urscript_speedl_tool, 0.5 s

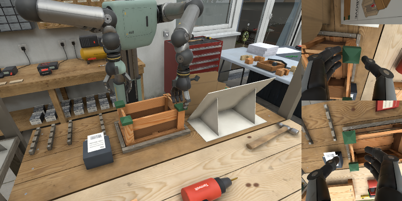R -171 372 740, 1 100 0, 96 -1 29, 64, tips 0 -41 145, 23 40 146, 0 41 147, -23 40 146. L 137 453 729, 0 100 -1, 36 0 -93, 51, tips 0 35 145, 23 -35 147, 0 -35 147, -23 -35 147. Base. Camera 1498, -2 51 86, 100 4 0

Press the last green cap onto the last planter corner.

speedl(in_tool([0.000, 0.001, 0.000, 0.00, 0.00, 0.00]), a=5) # right
rq_move(125) # right
set_thumb([0.000, 0.000, 0.000]) # right
set_index([0.000, 0.000, 0.000]) # right
set_middle([0.000, 0.000, 0.000]) # right
set_ring([0.000, 0.000, 0.000]) # right
speedl(in_tool([0.117, -0.059, -0.197, -0.01, 0.00, -0.05]), a=5) # left
rq_move(126) # left
set_thumb([0.000, 0.004, 0.000]) # left
set_index([0.000, -0.005, 0.000]) # left
set_middle([0.000, -0.005, 0.000]) # left
set_ring([0.000, -0.005, 0.000]) # left
set_base([0.000, 0.000, 0.000])
